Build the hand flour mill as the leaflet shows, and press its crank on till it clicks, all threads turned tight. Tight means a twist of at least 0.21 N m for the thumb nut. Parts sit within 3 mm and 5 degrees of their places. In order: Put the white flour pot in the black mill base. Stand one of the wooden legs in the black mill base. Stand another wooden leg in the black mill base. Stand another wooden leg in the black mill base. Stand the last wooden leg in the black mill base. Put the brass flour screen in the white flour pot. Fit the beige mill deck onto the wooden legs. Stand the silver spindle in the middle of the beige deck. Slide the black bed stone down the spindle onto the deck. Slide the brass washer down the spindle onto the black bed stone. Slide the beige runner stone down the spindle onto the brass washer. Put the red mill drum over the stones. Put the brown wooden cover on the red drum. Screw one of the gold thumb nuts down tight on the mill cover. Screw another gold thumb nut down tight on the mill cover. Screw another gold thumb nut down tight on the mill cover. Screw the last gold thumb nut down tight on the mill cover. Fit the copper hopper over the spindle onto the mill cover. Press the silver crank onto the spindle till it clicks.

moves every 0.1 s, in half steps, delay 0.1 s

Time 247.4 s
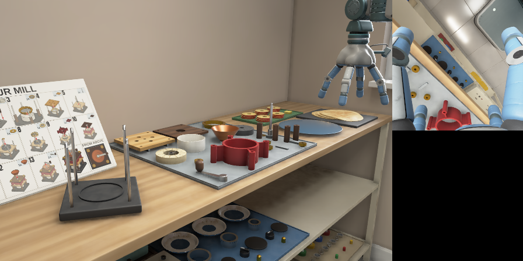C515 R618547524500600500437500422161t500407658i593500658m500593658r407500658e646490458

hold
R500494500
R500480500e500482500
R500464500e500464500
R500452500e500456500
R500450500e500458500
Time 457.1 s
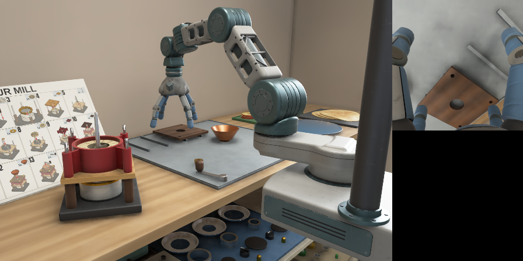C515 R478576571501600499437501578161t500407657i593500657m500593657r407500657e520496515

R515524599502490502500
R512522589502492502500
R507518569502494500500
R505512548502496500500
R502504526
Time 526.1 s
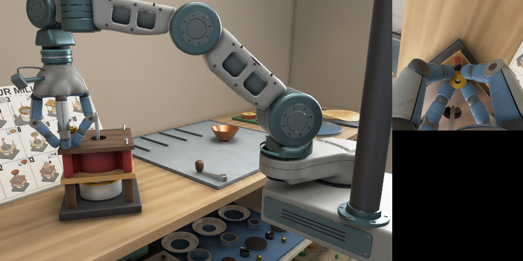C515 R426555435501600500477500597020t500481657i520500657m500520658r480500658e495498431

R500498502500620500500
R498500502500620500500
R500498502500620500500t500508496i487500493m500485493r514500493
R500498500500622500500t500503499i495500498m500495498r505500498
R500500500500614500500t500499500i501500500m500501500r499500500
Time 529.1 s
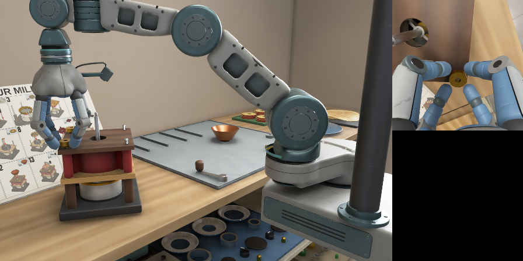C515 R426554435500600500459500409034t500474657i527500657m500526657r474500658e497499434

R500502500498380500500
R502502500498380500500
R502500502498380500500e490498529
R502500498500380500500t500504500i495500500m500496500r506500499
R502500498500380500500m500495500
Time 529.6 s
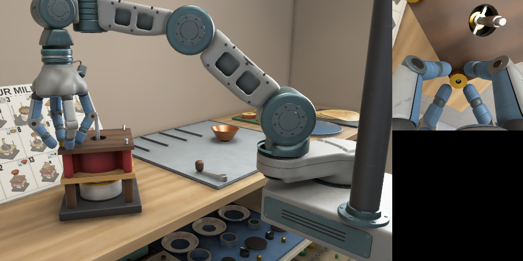C515 R426554435500600500565501424034t500474657i527500657m500526657r474500658e494499441

R500502502498390498500t500504500i495500500r506500500
R500502502498470498500t500504500i495500500m500495500r504500500
R502500500500562500500t500504500i499500500m500500499r501500500e507498486
R502500498500612502500t500504501m500500499r500500499
R500500500500622500500t500501500i496500499m500496499r504500499
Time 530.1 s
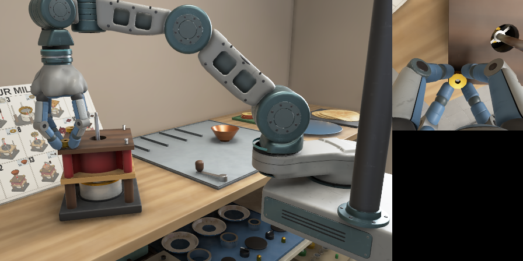C515 R426555435500600500581500441024t500479658i522500658m500522657r479500658e493498445

R500500502500622500500t500505497i488500495m500489496r510500496
R500500500500622500500t500510494i481500491m500482492r517500492
R500500498500622500500t500511494i480500490m500480491r519500491
R500498500500622500500m500482491r518500491
R500498500502622500500
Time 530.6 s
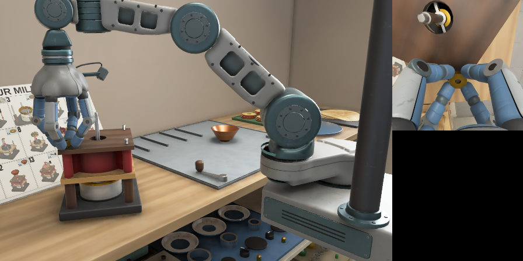C515 R426555435500600499481499402021t500481657i520500658m500520657r481500657e496498438

R500498500502620498500
R498498498500620498500
R498498500500620500500
R498498500500620500500
R498500500500620500500
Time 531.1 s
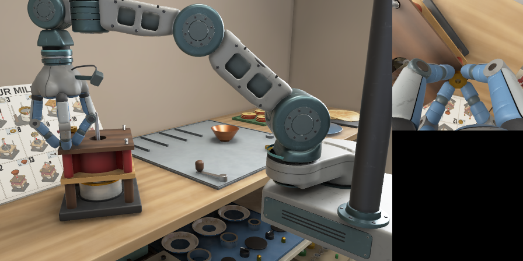C515 R426555435500600500403500475021t500480657i520500658m500520657r481500657e498499431

R500500500502620500500
R500498500502620500500
R498498500500620502500
R498498500500620502500
R498500500500620500500
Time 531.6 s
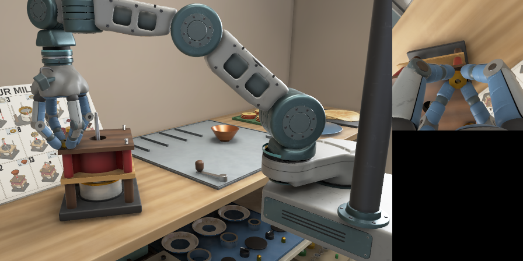C515 R426555435500600500435500576021t500480657i520500657m500520657r480500657e496499430

R498500500500620500500
R498498500500620500500
R498498500500620500500
R498498502500620500500
R500498502500620500500t500508496i485499492m501485493r514499493
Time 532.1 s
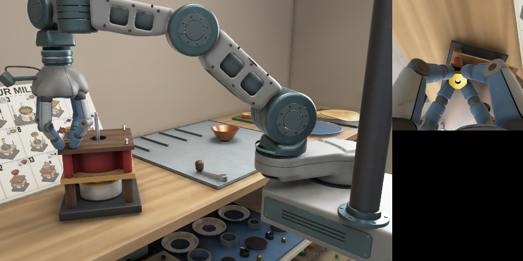C515 R426555435500600500541500591021t500480657i520500658m500520657r480500657e494499432

R500498502500620500500t500503499i494500498m500494498r505500498
R500498500500610500500t500499500i501500500m500501500r499500500
R500498500500532500500t500497500i503500500m500503500r497500500
R500500500500440500500t500495500i504500500m500505500r495500500
R500500500500390500500
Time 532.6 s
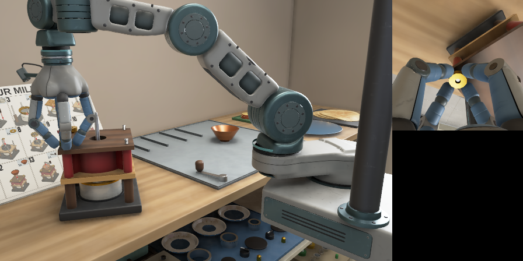C515 R426555435500600500589500546026t500478657i522500658m500523658r478500658e493499434

R500500500500378500500t500498500i504500500
R500500502500378500500t500499500r498500500
R500500500500378500500
R500500500500378500500
R500500500500378500500t500499501e505502484
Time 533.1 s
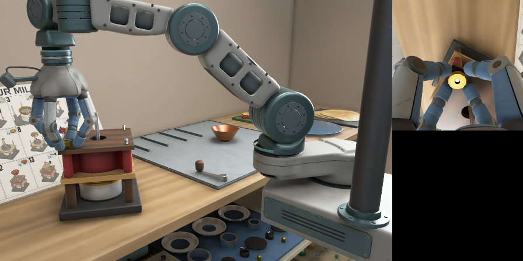C515 R426555435500600500498500600033t500475657i527500658m500526658r474500658e494498433

R500500500500378500500
R502500498500378500500t500499500
R502500502500380500500
R502500502500380500500
R500500500500380500500
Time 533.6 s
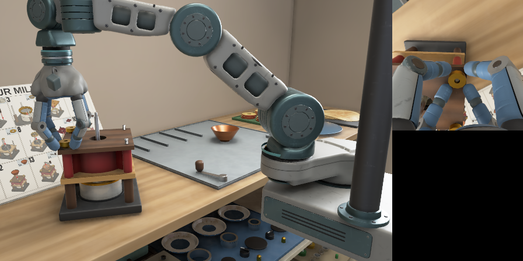C515 R426555435500600500409500541034t500473657i527500658m500526658r474500658e495499430

R500500500500380500500
R500500502500380500500
R500498500500380500500e506508506
R500498500500378500500e502512506
R500498500500380500500
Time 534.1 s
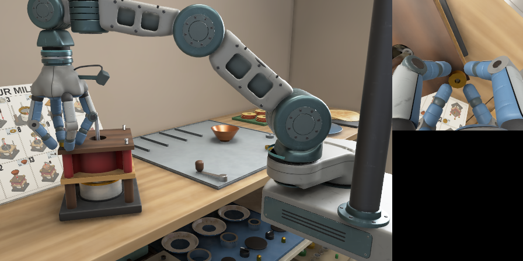C515 R426555435500600500424500435034t500473657i527500658m500526658r474500658e497499431

R500500500500380500500
R500500502500380500500
R502502500500380500500
R502502500498380500500
R502502500498380500500e492492528
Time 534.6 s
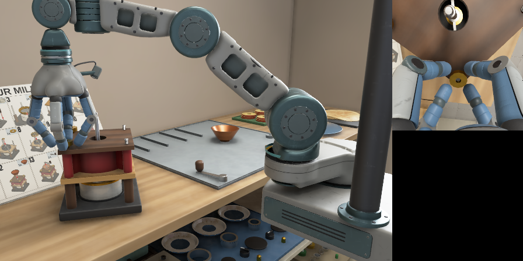C515 R426555435500600501526501403034t500473657i527500658m500526658r474500658e496500436

R502502502498380500500t500504500i494500500m500495500r505500500
R502500498500380500500
R500500502500386500500t500504500i494500500m500494500r505500500e488498527
R500502502498424500500t500505500i494500499m500494500r505500500
Ri494500499m500499499r503500500
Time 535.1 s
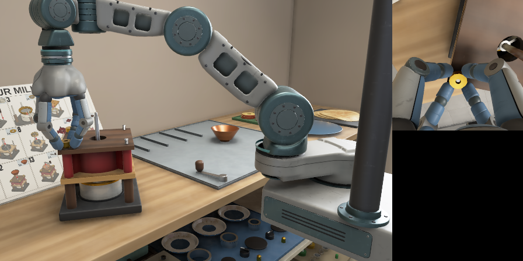C515 R426555435500600500597500476026t500478657i522500658m500522658r478500658e493499443

R500500500500496500500t500505500i499500499m500500499r500500499
Rt500503498i492500496m500492496r507500496
Rt500507496i486500493m500483493r514500493
R502500500500506500500t500511493i479500489m500477489r520500490
R500500500500546500500t500509496i483500492m500482492r516500493
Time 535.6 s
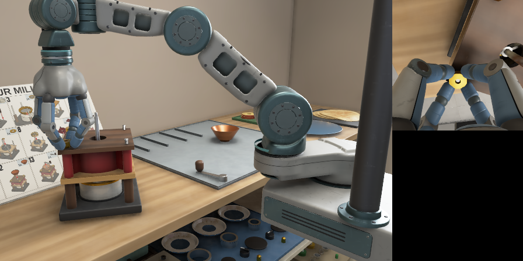C515 R426555435500600500598500481021t500480657i520500658m500520658r480500657e492499444

R500500500500592500500t500507497i486500494m500486494r513500495
R500498500500616500500t500507497i485500493m500485493r514500494
R500500500500620500500t500509496i483500492m500483492r516500492e519498465
R500500500500620500500t500510495i481500491m500481491r518500491
R500498500502620500500i481500490m500480490
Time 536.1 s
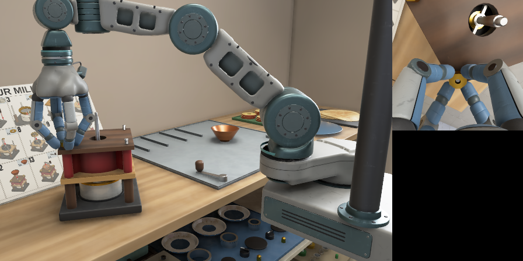C515 R426555435500600499547500412021t500480657i520500658m500520658r480500657e495498439

R498500500502620500500
R500500500500622500500
R498498500500622500500e500508476
R498498500500620498500
R498500500500620500500
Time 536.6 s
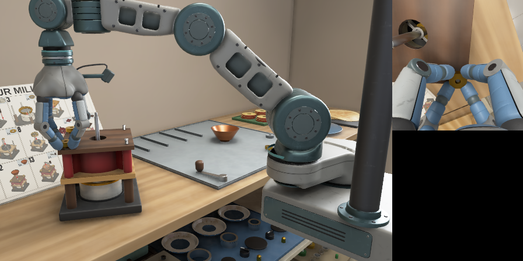C515 R426555435500600500440500420021t500480657i520500657m500520658r480500657e498499432

R500500500500620500500
R500500500502620500500
R500500500502620500500
R500500500500620500500
R500500500500620500500
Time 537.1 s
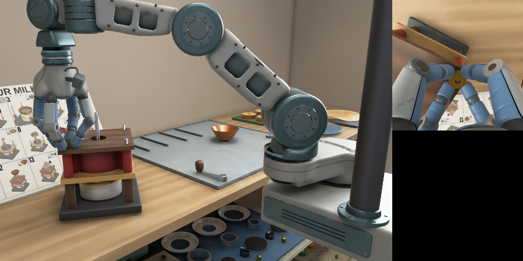C515 R426555435500600500402500519021t500480657i520500657m500520658r480500657e496499430

R500500500500620500500
R500500500500620500500
R500500500500620500500
R500500500500620500500
R500500500500620500500
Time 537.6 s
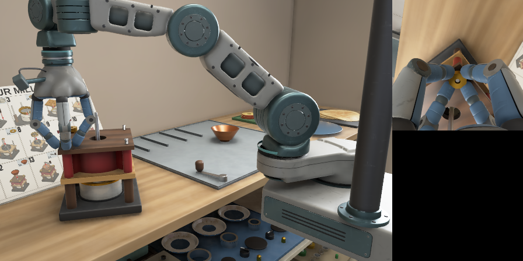C515 R426555435500600500475500597021t500480657i520500657m500520658r480500657e494499430

R500500500500622500500
R500500500500622500500
R500500500500620500500t500508496i485500492m500485492r515500492
R500500500498620500500t500503499i494500498m500494498r506500498
R500500500498610500500t500499500i501500500m500501500r499500500
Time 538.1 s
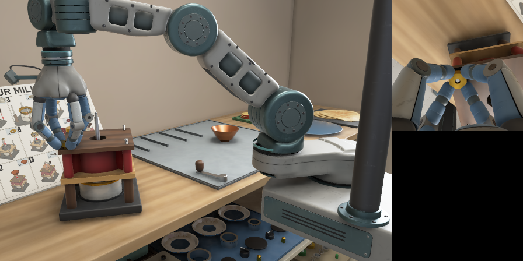C515 R426555435500600500576500565021t500480657i520500658m500520658r480500657e493499433

R498500500500532500500t500497500i503500500m500503500r497500500
R500500500500440500500t500495500i505500500m500505500r495500500
R500500500500390500500
R498500500500378500500
R498500502500378500500t500501500i502500500m500502500
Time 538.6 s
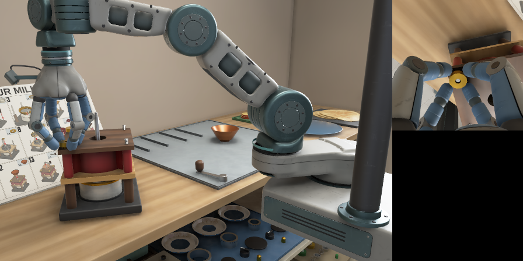C515 R426555435500600500561500579031t500475657i525500658m500524658r475500658e493499433

R500500502500378500500t500501500
R500500500500378500500e505502488
R500500500500378500500i499500500
R502500500500378500500i499500500r499500500
R500500502500380500500
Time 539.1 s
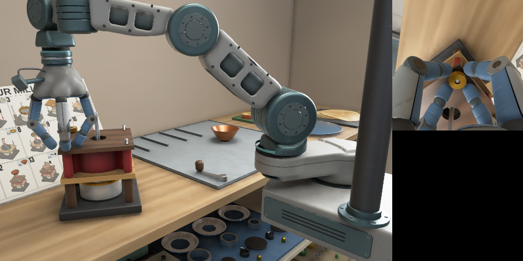C515 R426555435500600500454500589031t500476657i526500658m500526658r475500658e494499432

R500500500500380500500
R500500498500378500500i501500500m500501500
R502500500500378500500t500499500
R502500502500380500500
R500500500500380500500r499500500
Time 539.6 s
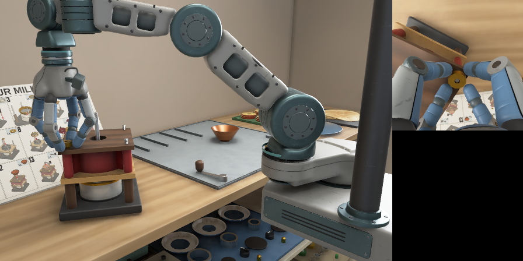C515 R426555435500600500400500497033t500475657i526500658m500526658r474500658e495499430

R500500500500380500500
R500500500500380500500
R500498500500380500500e504508506
R500498500500380500500e498516502
R500500502500380500500t500499500i499500499
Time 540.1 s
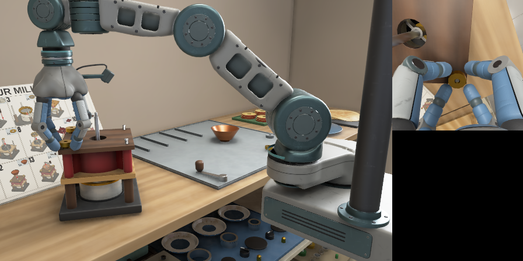C515 R426555434500600500460500409033t500475657i529500659m500527658r474500657e498499431

R499500510500380500500i496500498
R498500522500378500500t500506499i495500498
R497504512498378500500t500504498i493500497m500495498r505500498
R500500496500378500500t500504500i495500500m500494500r505500500
R502500498500378500500t500504500m500495500
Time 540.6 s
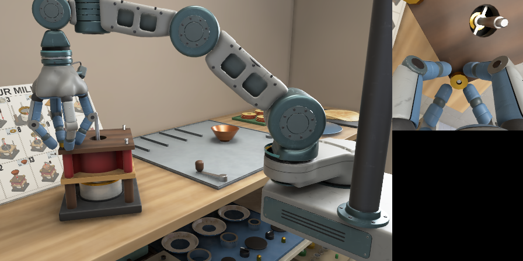C515 R426555435500600500565500424032t500474657i524500656m500525657r475500657e496499436

R502502500498390500500i498500501m500501500r503500501
R500502500498466500500t500504500i501500500r499500500
R502502502498556500500t500504500i501500500
R502500498500604500500t500504500m500501500
R500500500500614500500t500501500i498500500m500498500r503500499
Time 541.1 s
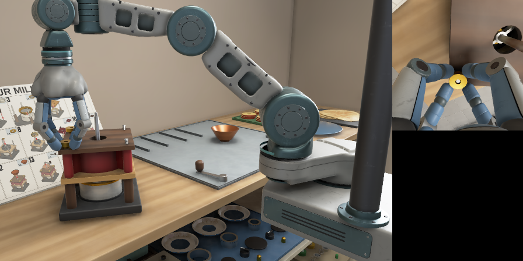C515 R426555435500600500583500444027t500479658i523500657m500525657r477500657e495499440

R502500500500614500500t500505497i491500496m500491496r510500496
R502500500500614500500t500509495i484500493m500484493r516500493
R500500498500616500500t500511494i483500491m500483492r517500492
R500498498500616498500t500510495i484500492m500485493e503496480
R500498498500614498500
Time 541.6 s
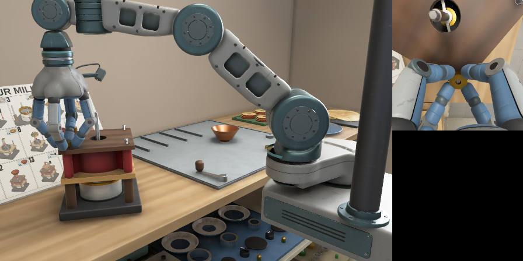C515 R426556435500600500492500400021t500481656i520500656m500521656r480500656e498499434

R500498498500614500500
R500498498500614500500
R498498498500614500500
R498498498500612500500
R498498498502612502500
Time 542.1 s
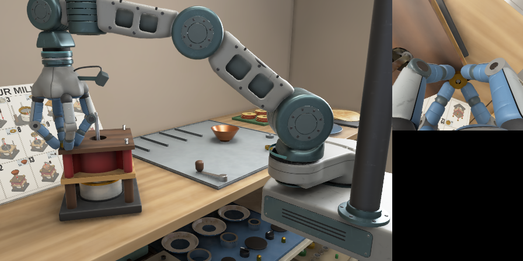C515 R426556435501600500410500457021t500481656i520500656m500521656r481500656e497500429

R498498498502614500500
R498498500500614500500
R498498500500614500500
R498498500500614502500
R498498500500612502500
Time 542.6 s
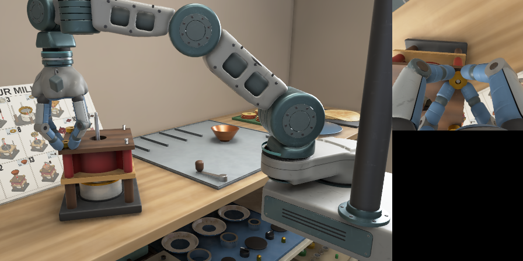C515 R426556435500600500417500556021t500481656i520500656m500521656r480500656e495499429

R498498500500614500500
R498498500500614500500
R498498502500608500500i485499492m500486493r515499492
R498498502500572500500i485499492r515499492
Ri485499492r515499492
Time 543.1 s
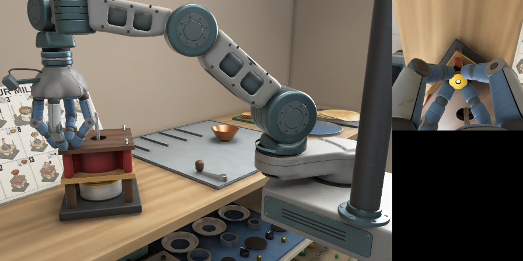C515 R426556434501600500502500600021t500481656i520500656m500521656r481500656e493499431

Ri485498492r515498492
R500498502500500502500i485498492r515498492
Ri485498492r516498492
Ri485498492r515498492
R498498502500504500500t500511495i482498491m500484492r518498491
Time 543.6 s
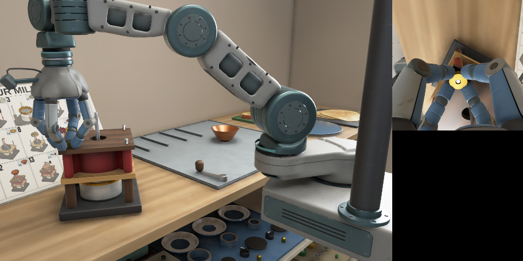C515 R426556434500600500508500600021t500481656i520500656m500521656r480500656e493499431

R498498502500526500500t500518490i473498484m500474485r527498483
R500498502500554502500i472498483m500473484r529498483
R500498502500570502500t500518490i472498483r529498482
R500498502500574500500i472498483r529498482
R500498502500574500500i472498483r528498482
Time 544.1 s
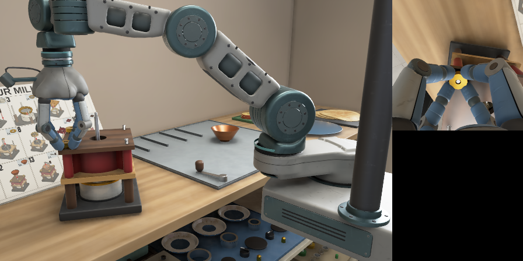C515 R426556434500600500546500589020t500482656i520500656m500520656r481500656e492500432

R500498502500572500500i472498483r529498482
R500498502500572500500i472498483r529498482
R500498502500570500500i472498483r529498482
R500498502500548500500i472498483r529498482
Ri472498483r529498482
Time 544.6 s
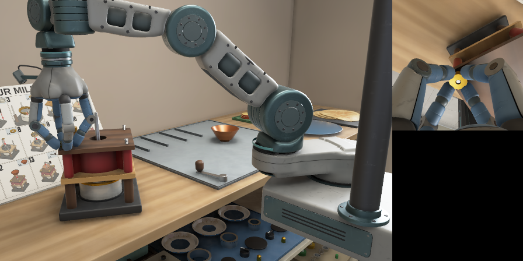C515 R426556435500600500589500545020t500482656i520500656m500521656r481500656e492499433

Ri472498483r529498482
Ri472497483r529497482
Rt500514492i477498487m500478487r524498486
Rt500506498i491499496m500491496r509499496
Rt500499500i501500500m500501500r499500500
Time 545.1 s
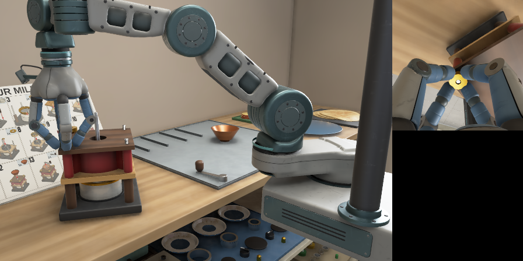C515 R426556435500600500591500541021t500481656i520500656m500521656r480500656e492499433

Rt500497500i503500500m500503500r497500500
Rt500497500i503500500m500503500r497500500
hold
Rt500499500m500500499
Rm500499500
R502500500500496500500
R502500500500462500500
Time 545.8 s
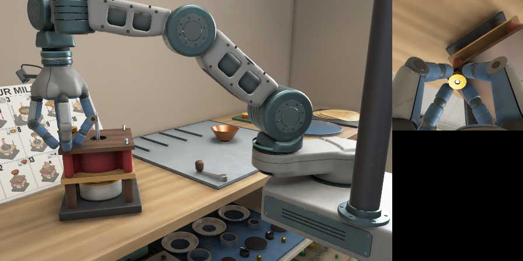C515 R426555435500600500591500541027t500478656i523500656m500524656r476500657e492499433

R500500500500422500500t500498500i501500500m500501500r499500500
R500500500500402500500
R500500500500400500500t500497501i502500501m500502501r498500501
R500500500500398500500
R500500500500398500500
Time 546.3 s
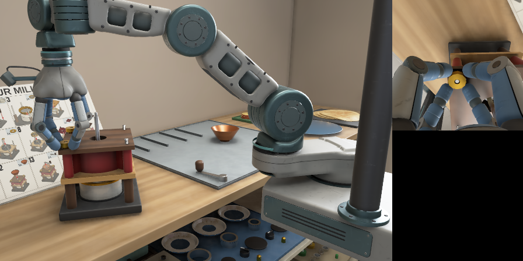C515 R426556435500600500547500588030t500476656i524500657m500524656r476500657e492499433

R502500500500398500500
R500500500500398500500r498500500e507502490
R500500500500398500500
R502500500500398500500
R500500502500398500500
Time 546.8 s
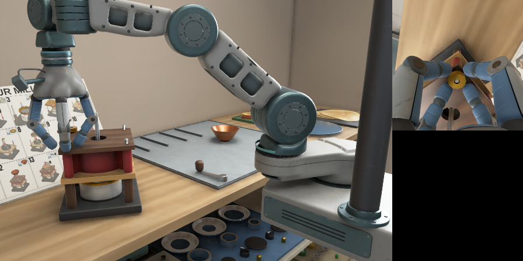C515 R426555435500600500456500590032t500474657i525500657m500525657r474500657e493499431

R500500500500402500500t500504500i496500500m500496500r504500500
R500500498500436500500i495500500
R500500500500476500500t500499500m500496500
R500500502i495500500m500495500r504500500
Ri495500500r499500500
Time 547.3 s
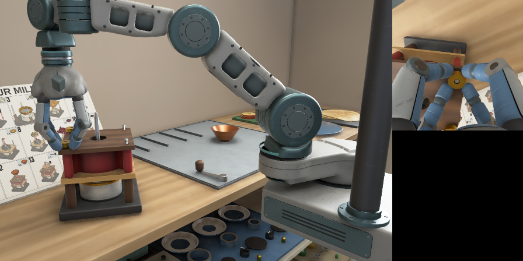C515 R426555434500600500410500543026t500477657i521500657m500522657r476500657e494499430

Rt500501500i499500500m500499500r501500500
Rt500509497i488500494m500489494r511500495
Rt500516493i477500486m500477487r524500488
Rt500520489i468500479m500469480r532500481
hold
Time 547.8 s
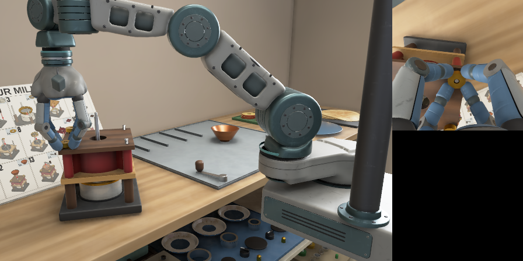C515 R426555435500600500410500543022t500479656i519500657m500519657r479500657e494499430

R502500502500504500500r530500481
R502500502500530500500t500517491
R502500502500560500500i470500481
R502500502500576500500
R502500500500578500500
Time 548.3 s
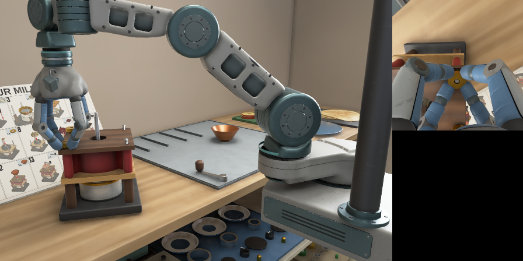C515 R426556435500600500420500561021t500479655i519500657m500519657r479500657e494499430

R502500500500554500500
hold
hold
hold
Rt500510496i482500491m500483491r517500491
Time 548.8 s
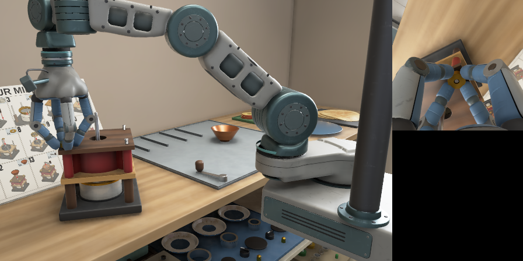C515 R426556435499600500447499585021t500479656i519500657m500519656r479500657e493499431

Rt500501499i498500499m500498499r502500499
Rt500498500i502500500m500502500r498500500
R502500500t500496500i504500500m500504500r496500500
Rt500494500i508500499m500508500r494500500
Rt500493501i508500499m500509500r493500500
Rt500497501i506500500m500506500
